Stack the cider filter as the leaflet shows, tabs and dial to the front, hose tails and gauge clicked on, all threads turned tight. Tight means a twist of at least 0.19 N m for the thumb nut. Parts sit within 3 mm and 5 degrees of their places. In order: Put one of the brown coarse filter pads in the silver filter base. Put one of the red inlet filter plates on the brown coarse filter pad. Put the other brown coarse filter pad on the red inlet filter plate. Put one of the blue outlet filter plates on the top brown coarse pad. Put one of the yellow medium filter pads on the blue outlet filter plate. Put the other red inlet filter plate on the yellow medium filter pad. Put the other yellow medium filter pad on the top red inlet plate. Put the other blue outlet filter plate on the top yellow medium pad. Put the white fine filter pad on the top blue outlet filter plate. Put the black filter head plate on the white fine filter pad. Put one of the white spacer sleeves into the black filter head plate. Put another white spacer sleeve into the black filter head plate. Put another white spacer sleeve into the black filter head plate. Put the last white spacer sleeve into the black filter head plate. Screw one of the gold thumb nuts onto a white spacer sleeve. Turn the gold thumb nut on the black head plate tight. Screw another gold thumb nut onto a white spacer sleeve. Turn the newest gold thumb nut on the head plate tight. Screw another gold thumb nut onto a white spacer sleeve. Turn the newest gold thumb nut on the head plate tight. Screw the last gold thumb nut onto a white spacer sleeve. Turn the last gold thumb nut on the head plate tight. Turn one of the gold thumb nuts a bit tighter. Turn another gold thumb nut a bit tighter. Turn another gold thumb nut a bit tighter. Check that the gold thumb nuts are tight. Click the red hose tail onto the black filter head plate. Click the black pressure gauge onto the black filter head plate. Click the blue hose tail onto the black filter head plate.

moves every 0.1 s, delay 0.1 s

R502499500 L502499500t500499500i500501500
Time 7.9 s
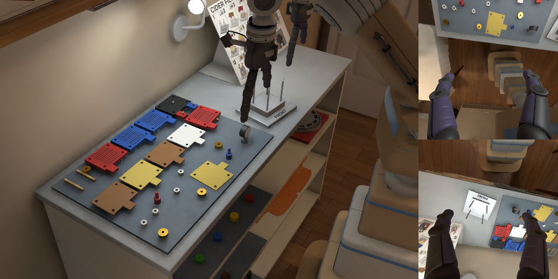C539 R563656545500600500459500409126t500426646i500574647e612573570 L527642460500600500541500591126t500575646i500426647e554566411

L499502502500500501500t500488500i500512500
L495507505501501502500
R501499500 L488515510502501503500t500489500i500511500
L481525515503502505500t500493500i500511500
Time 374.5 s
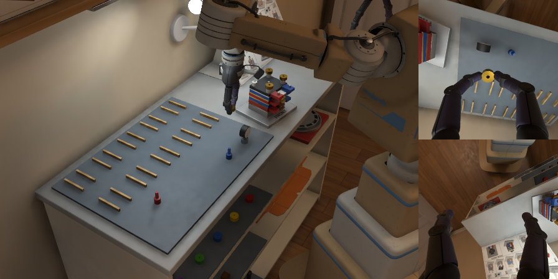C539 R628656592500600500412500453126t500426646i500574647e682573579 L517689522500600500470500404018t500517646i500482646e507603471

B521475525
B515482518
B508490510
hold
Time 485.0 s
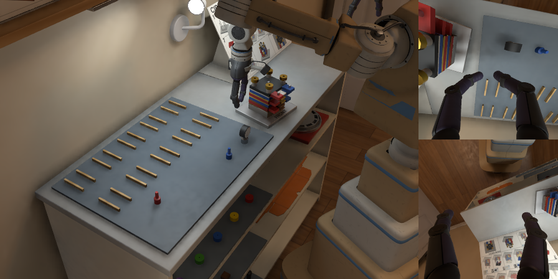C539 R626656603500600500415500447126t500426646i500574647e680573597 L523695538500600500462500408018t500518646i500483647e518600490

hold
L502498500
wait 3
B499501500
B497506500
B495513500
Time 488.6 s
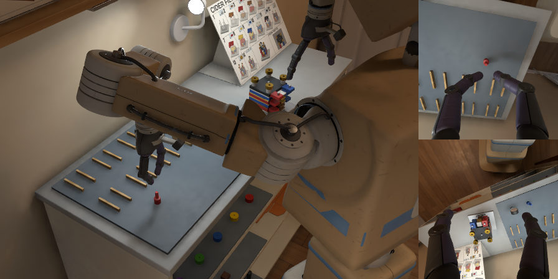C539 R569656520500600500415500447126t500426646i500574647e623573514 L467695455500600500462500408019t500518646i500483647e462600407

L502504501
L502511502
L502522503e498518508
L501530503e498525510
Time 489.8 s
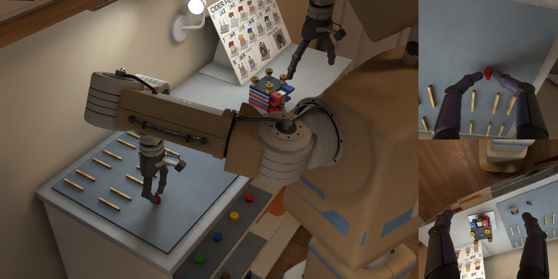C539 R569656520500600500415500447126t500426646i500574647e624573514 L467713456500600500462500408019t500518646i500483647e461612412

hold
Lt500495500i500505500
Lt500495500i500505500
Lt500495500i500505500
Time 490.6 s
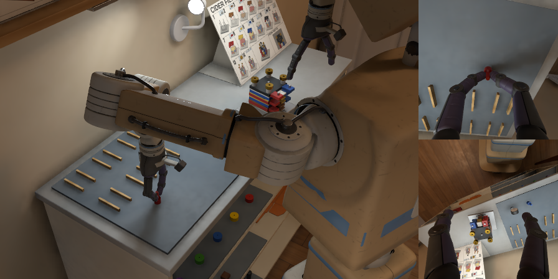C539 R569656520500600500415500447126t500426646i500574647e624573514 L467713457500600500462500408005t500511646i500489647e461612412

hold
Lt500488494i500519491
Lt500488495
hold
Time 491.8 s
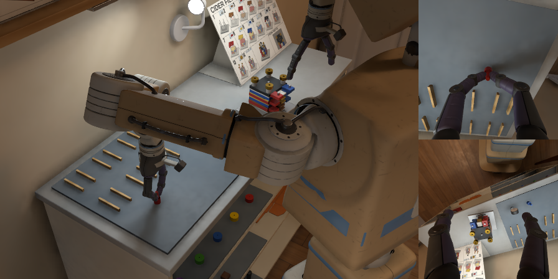C539 R569656520500600500415500447126t500426646i500574647e624573514 L467713456500600500462500408003t500510646i500490646e461612412

L501485499
L501473500
L503463500
L507455499
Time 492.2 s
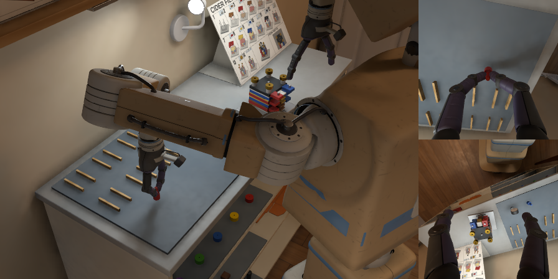C539 R569656520500600500415500447126t500426646i500574647e624573514 L467707457500600500462500408003t500510646i500490646e461609410

L513450500499503500500e505472497
L523453501499509500500e508471502
L533460502499514500500e510474507
L539470506499515500500e515474515
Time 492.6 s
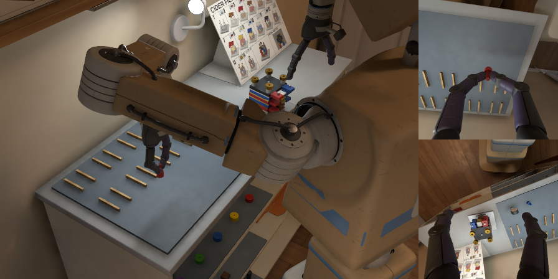C539 R569656520500600500415500447126t500426646i500574647e624573514 L472687457500600501456500410003t500510646i500490646e463598407

L542478512499515500500e518477523
L541488517499514499500e518486529
L537496520500512499500
L526500516500507499500
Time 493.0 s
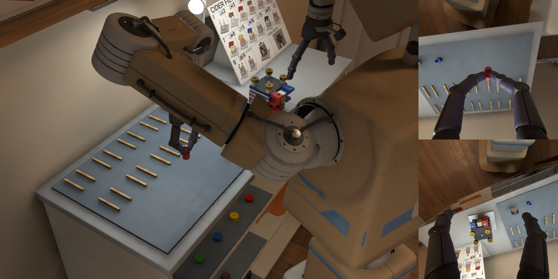C539 R569656520500600500415500447126t500426646i500574647e623573514 L491678463499600500436499423003t500510646i500490646e471588419

L517500510500504499500
L508499503
hold
hold
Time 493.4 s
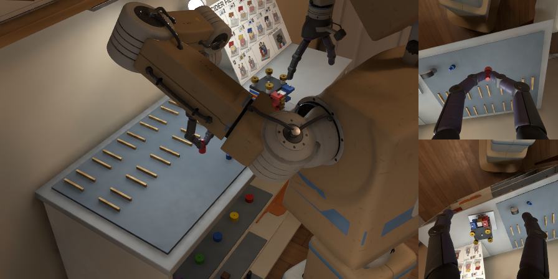C539 R569656520500600500415500447126t500426646i500574647e624573514 L497678467500600500432500427003t500510646i500490646e473588422

hold
L501499500
hold
B501498500
B503492500
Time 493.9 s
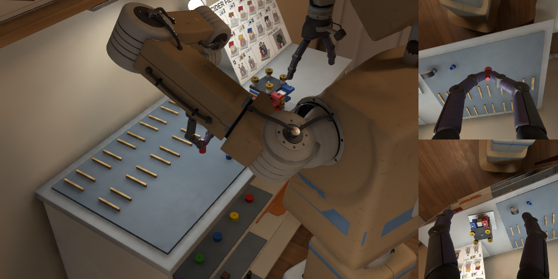C539 R569656520500600500415500447126t500426646i500574647e624573514 L497678467500600500432500427003t500510646i500490646e473588422

B507483500
B511474500
B515466501
B518459501
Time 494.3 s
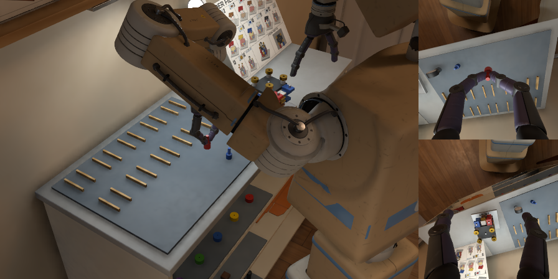C539 R575656528500600500415500447126t500426646i500574647e631573524 L502678474500600500432500427003t500510646i500490646e480588433

B521452500
B522446500
B524441500
B526438500
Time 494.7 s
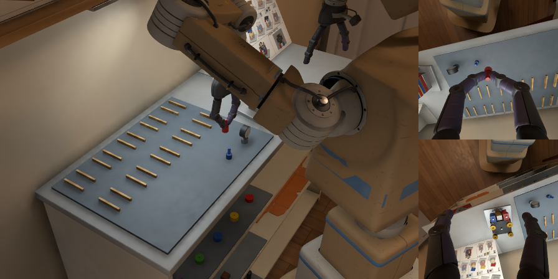C539 R586656544500600500415500447126t500426646i500574647e640573538 L513678491501600500432500427003t500510646i500490646e490588447

B527437500
B527437501
B527439501
B526440500
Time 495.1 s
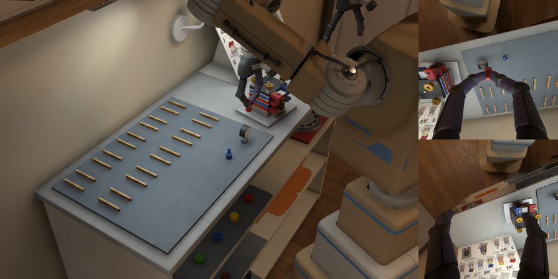C539 R603656568500600500415500447126t500426646i500574647e657573562 L530678515500600500432500427003t500510646i500490646e507588470

B523445500
B521450500
B518457500
B515464500
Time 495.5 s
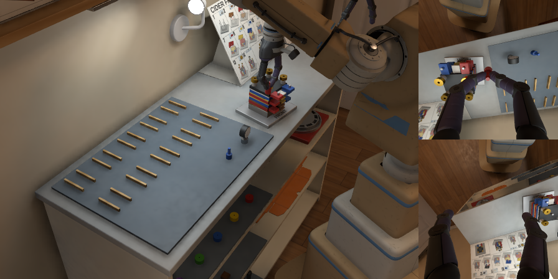C539 R618656590500600500415500447126t500426646i500574647e672573585 L546678537500600500432500427003t500510646i500490646e522588492

B512471500
B509479500
B505488500
hold
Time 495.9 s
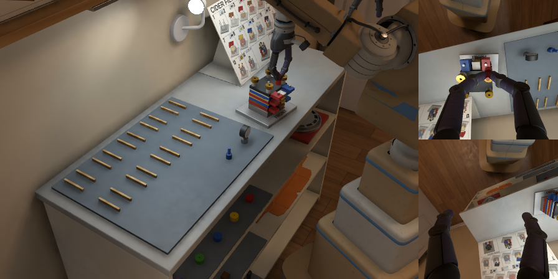C539 R626656602500600500416500447126t500426646i500574647e680573596 L554678549500600500432500427003t500510646i500490646e530588504

hold
hold
hold
hold
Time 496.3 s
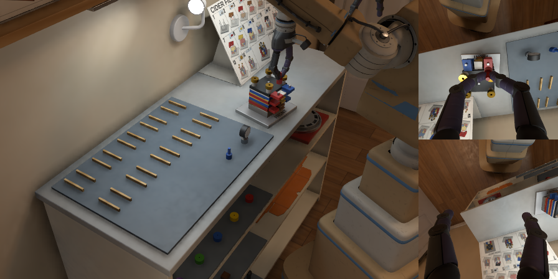C539 R626656602500600500416500446126t500426646i500574647e681573597 L554678549500600500432500427003t500510646i500490646e530588505

hold
hold
hold
L501501499
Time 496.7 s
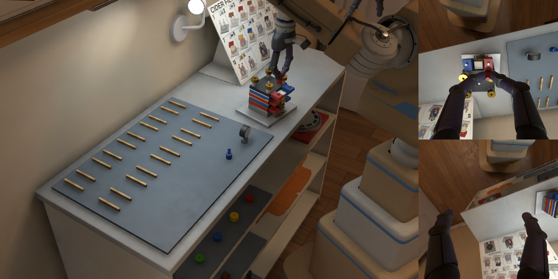C539 R626656603500600500415500447126t500426646i500574647e681573597 L554678549500600500432500427003t500510646i500490646e530588505

L501505498501500500500
L501509498502500499500
L502510497502500499500
L502510498
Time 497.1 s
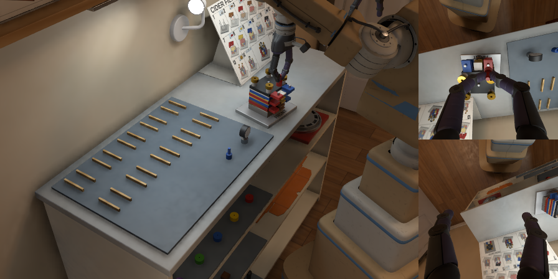C539 R626656602500600500415500447126t500426646i500574647e681573597 L554681549501600501432501427003t500510646i500490646e529590504

L501509498501500500500
L501507499
L501505499
L501502500
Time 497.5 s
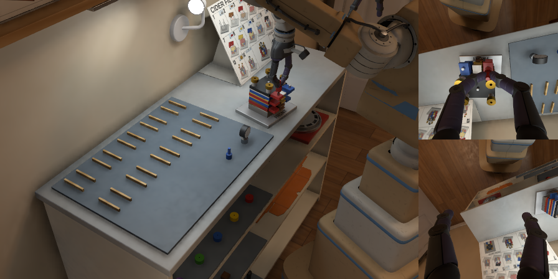C539 R626656602500600500415500447126t500426646i500574647e681573597 L554685548501600502432503427003t500510646i500490646e528593504

hold
hold
L502499499
L502500499
L501502499
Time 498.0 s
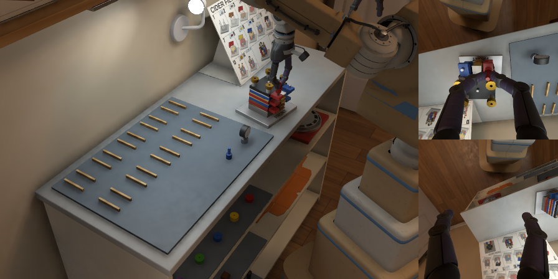C539 R626656602500600500415500447126t500426646i500574647e681573597 L554686549501600503432503427003t500510646i500490646e528593505

L501503499
L501505499
L501507500
L501507500
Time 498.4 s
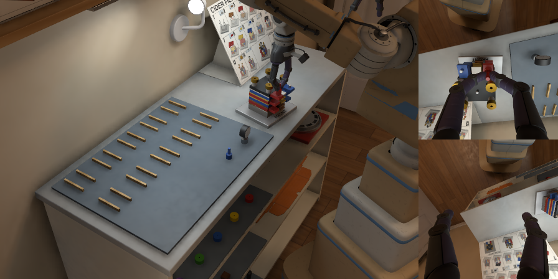C539 R626656602500600500415500447126t500426646i500574647e681573597 L554688548501600502432503427003t500510646i500490646e528595505

L501507499
L500509498
L500511498
L500511498
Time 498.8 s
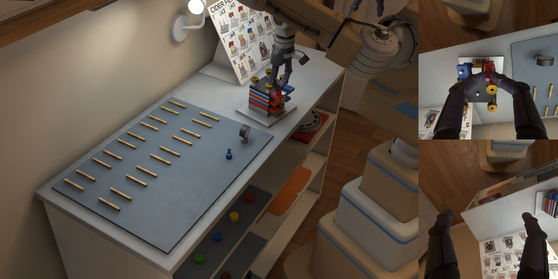C539 R627656602500600500415500447126t500426646i500574647e680573597 L554689549501600503432503427002t500510645i500491645e528596506

hold
hold
L500507498t500484493i500523489
L500504498t500483492i500525488
L500501498
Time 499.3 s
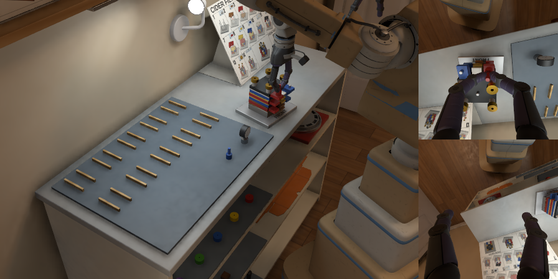C539 R627656602500600500415500447126t500426646i500574647e680573597 L554689549501600503432503427002t500510645i500491645e528596506

L500498498
L500496498
L501494499
L501494499500500500500i500526486
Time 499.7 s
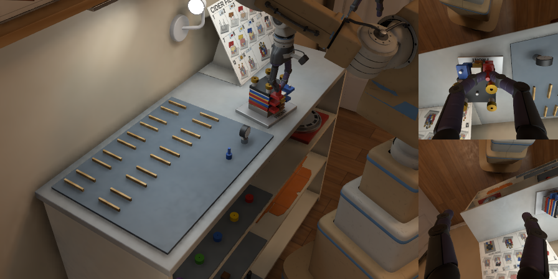C539 R626656603500600500415500447126t500426646i500574647e681573597 L554689549502600503432503427002t500509645i500490646e527596505

hold
hold
L501498499
L501500499t500487494i500520490
L501500499t500496498i500507497
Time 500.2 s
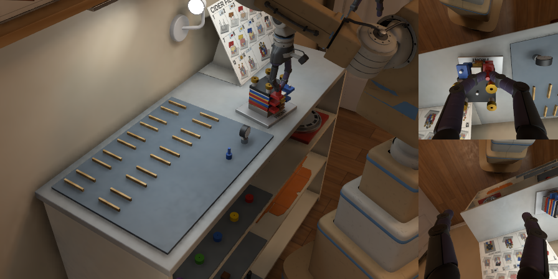C539 R626656602500600500416500447126t500426646i500574647e681573597 L554689549502600503432503427002t500509645i500490646e527595505

Lt500501500i500499500
Lt500503500i500497500
Lt500505500i500495500
Lt500509500i500492500
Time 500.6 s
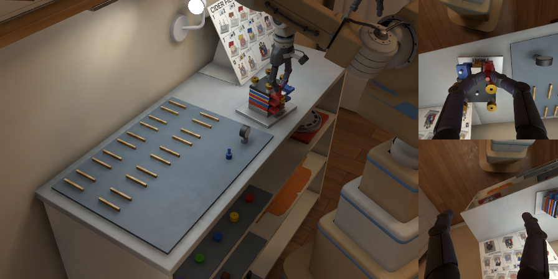C539 R626656602500600500415500447126t500426646i500574647e681573597 L554689549502600503432503427007t500512646i500488647e527596505

Lt500507500
Li500496500
Li500499500
hold
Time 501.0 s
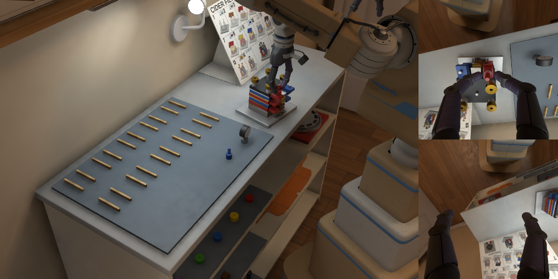C539 R626656602500600500416500447126t500426646i500574647e681573597 L554689548502600502432503427022t500519646i500481647e527596505

hold
L501490499
L500482498500502500500t500503500i500497500e503488496
L495479490500512500500e499485487
L488481479500523500500
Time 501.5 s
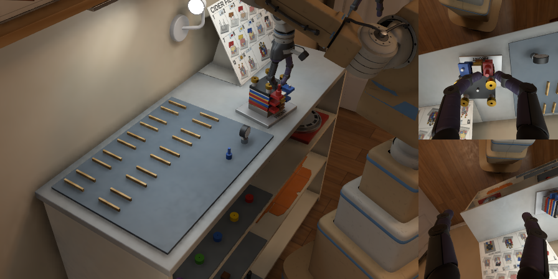C539 R626656602500600500415500447126t500426646i500574647e681573597 L554685548502600502429503429024t500521646i500480647e528593504

L479490468500534500500
L472502463499542501500
L470511465499547501500
L471517470500549502500e489511472
